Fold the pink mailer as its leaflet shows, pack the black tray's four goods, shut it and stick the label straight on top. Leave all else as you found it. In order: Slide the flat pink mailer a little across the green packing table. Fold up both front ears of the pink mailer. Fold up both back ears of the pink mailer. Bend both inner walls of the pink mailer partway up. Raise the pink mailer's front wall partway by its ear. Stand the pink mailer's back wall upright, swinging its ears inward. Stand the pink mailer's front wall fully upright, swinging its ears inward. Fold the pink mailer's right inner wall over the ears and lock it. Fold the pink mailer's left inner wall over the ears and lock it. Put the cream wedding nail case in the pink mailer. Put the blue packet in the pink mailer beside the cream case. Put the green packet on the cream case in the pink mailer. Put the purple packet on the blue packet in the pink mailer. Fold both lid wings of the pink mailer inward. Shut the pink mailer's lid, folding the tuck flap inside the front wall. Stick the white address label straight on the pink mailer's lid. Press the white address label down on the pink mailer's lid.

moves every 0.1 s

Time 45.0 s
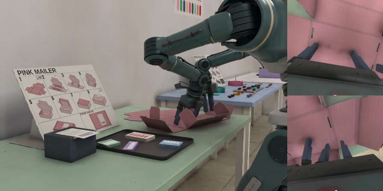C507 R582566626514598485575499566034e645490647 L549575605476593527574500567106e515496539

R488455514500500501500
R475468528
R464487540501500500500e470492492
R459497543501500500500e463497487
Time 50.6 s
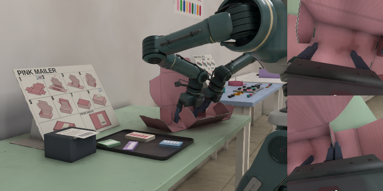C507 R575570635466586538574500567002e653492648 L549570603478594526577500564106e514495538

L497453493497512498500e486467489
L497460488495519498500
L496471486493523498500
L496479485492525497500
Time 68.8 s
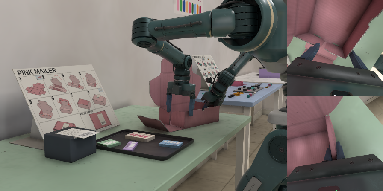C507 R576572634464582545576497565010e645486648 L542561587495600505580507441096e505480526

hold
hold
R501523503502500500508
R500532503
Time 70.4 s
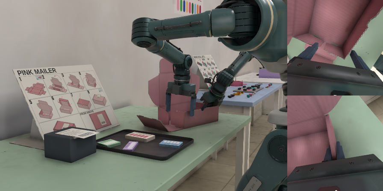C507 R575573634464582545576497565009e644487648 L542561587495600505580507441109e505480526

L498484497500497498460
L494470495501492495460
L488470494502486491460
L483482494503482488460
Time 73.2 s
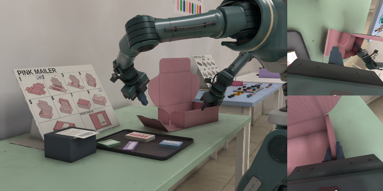C507 R575573634464582545576497565009e644487648 L506548574536575555558436550000e503484476

L491523495504500495500
L490535494506500493500
L493540497506499493500e502520508
L501542503505499494500e502524513
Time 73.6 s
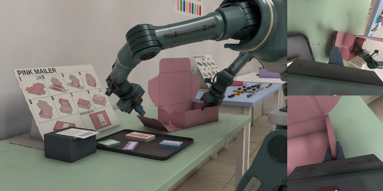C507 R575573634464582545576497565009e644487648 L502561572543568560552427545000e504490477

L509539509504500495500e502524517
L517527515503500497500
L520514518501500499514
L517497516
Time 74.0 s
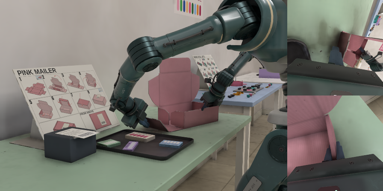C507 R575573634464582545576497565009e644487648 L508572577546563563548423542002e505498483

L511486511500500500537
L509482509
L511484510500500500538
L513485513
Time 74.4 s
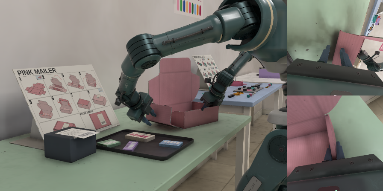C507 R575573634464582545576497565009e644487648 L513566581546563563548423542037e504495483

L514487514
L517487516501500498500
L520489518503500496500e498499509
L522492521504500495500
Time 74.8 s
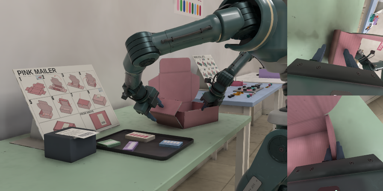C507 R575573634464582545576497565009e644487648 L519561587547562564547422541057e503494486

L523497522504500496500
L523501521502500497500
L521504519500500500500
L515505514496498507497
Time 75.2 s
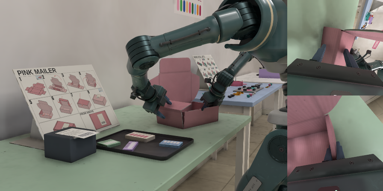C507 R575573634464582545576497565009e644487648 L529560596549557566543418538058e503497492

L509504509492496514500
L504503505491495516500e490451533
L502502503493496514500e494451535
Re496510497 L502501502494497511497e499458533
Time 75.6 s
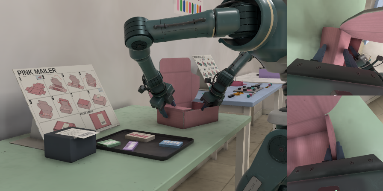C507 R575573634464582545576497565009e644487648 L532561598532571562556433548055e500480504

L502501502495498510500
L504501502495498509500
L504502502494498511497e501501509
L503504502491496517500e501508512
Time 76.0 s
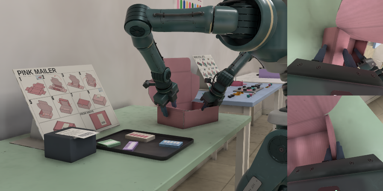C507 R575573634464582545576497565009e644487648 L532561598521579558563444554051e501472511

L503505503490496523496
L501506503490496525500
L501506503490497525496
L500507502489498525500e516499546
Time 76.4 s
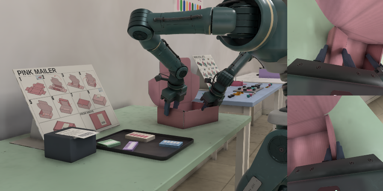C507 R575573634464582545576497565009e644487648 L533562599490588547573475563046e504474522

L500509502492499523500
L500512502498499515500
L500514501503500507500
L500516501505500504500
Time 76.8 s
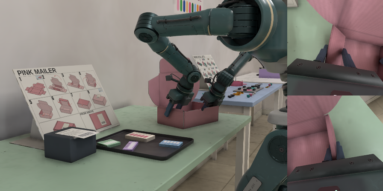C507 R575573634464582545576497565009e644487648 L533566599464584541576500566045e509477534

L499514499504500503490e499520495
L497510497502500501460e498514493
L495506495501500500490e496508490
L494504495500500499490e495506488
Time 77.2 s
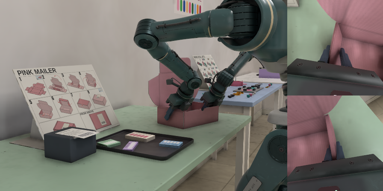C507 R575573634464582545576497565009e644487648 L531569598461580545575500566027e508482531

L495504495499500499490
L494503496499500500468
hold
hold
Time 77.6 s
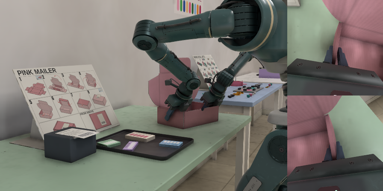C507 R575573634464582545576497565009e644487648 L530569596461580545576500565012e507482529

hold
hold
hold
L500504502498500501497
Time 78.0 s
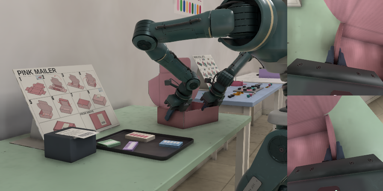C507 R575573634464582545576497565009e644487648 L530569596461580545575500566009e507482529

L501505503497500503500
L501508503
L501512503497500501505
L501516502
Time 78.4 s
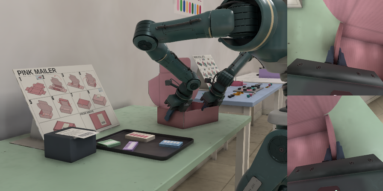C507 R575573634464582545576497565009e644487648 L529569596460580544576502565010e507483530

L502517502497500501505
hold
hold
L502513503
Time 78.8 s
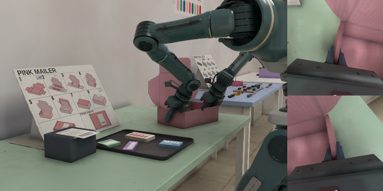C507 R575573634464582545576497565009e644487648 L529571596460581542575503566010e507484530

hold
hold
hold
L502522503500500502508e505521503
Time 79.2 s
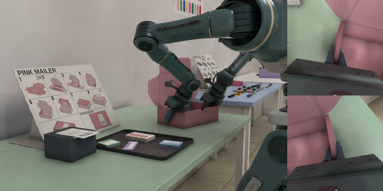C507 R575573634464582545576497565009e644487648 L529571596460582542575503566010e507484530

L502530503e506531500
L502530503500500502508e506528501
R498502502500500500500 L499502502499500500500e500500500
Le500497502
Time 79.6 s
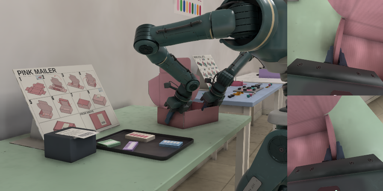C507 R576573634464582545576498565009e644487648 L530573595464584539576502565012e507485528

R499502503500500500500
R500502500 L501504500501500501500
hold
R500502500501500500521 L500503500500500501519
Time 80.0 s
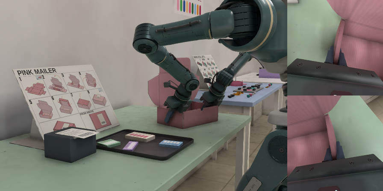C507 R575573634465582544576498565009e645486648 L530572596463583541576502565011e507485529

R499500501 L500502501
R499498501 L500501501
L499501501
R500497501 L499498500
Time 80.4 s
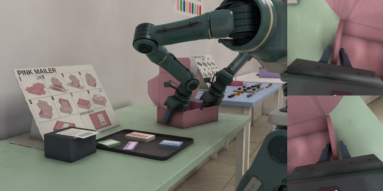C507 R575572634465582544576497565030e644486648 L530572597463583541576502565030e507485529

R501486501 L499486500
R501471501500500500500 L499472499
R504457499498500499500e510470505 L500457496499500499500e494471491
R509450497496500497500e514463506 L503450491496499496500e493463488
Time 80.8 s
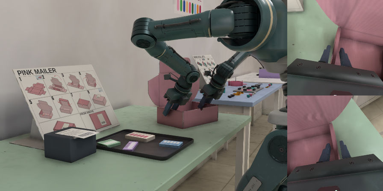C507 R575564634465582544576497565030e647479649 L530564596462583541576502565030e505479526

R521456491490499492500e510477502 L508454478491499491500e493462480
R533469485484499487500 L512467466486499487500
R535479484483499486500e527474502 L512477464485500486500
R528485487486500489500e519477500 L510485471487500488500
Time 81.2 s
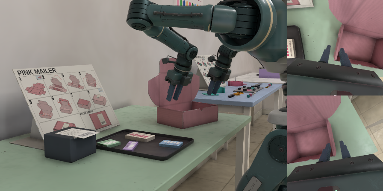C507 R585547630475592530575499566030e658467651 L533546586474592529575501566030e502465517

R516493492492500493500 L506493483492500493500
L502498494497499497500
hold
R500501500 L500501500
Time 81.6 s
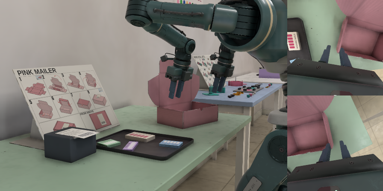C507 R590544627482596520575500566030e661465650 L535543580482596520575500566030e502464514

hold
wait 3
R500500500
R500499499 L500500499
hold
